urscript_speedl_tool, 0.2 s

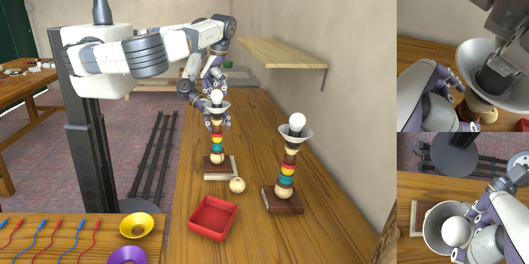R 75 284 865, 43 87 -26, -74 50 46, 20, tips 15 25 124, 15 75 125, 6 45 63, -10 42 56, -22 42 51. L 80 410 862, 14 57 -81, -99 0 -17, 32, tips 15 -14 125, 15 -79 126, 6 -44 74, -10 -41 66, -21 -39 59. Base. Camera 588, 0 45 89, 100 -1 0

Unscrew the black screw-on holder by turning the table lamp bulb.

speedl(in_tool([0.006, 0.000, 0.002, 0.01, -1.01, -1.74]), a=5) # right
rq_move(242) # right
set_thumb([0.000, 0.000, 0.000]) # right
set_index([0.000, 0.000, 0.000]) # right
set_middle([0.000, 0.000, 0.000]) # right
set_ring([0.000, 0.000, 0.000]) # right
set_little([0.000, 0.000, 0.000]) # right
speedl(in_tool([0.000, 0.000, 0.000, 0.00, 0.00, 0.00]), a=5) # left
rq_move(170) # left
set_thumb([0.000, 0.000, 0.000]) # left
set_index([0.000, 0.000, 0.000]) # left
set_middle([0.000, 0.000, 0.000]) # left
set_ring([0.000, 0.000, 0.000]) # left
set_little([0.000, 0.000, 0.000]) # left
set_base([0.000, 0.000, 0.00])
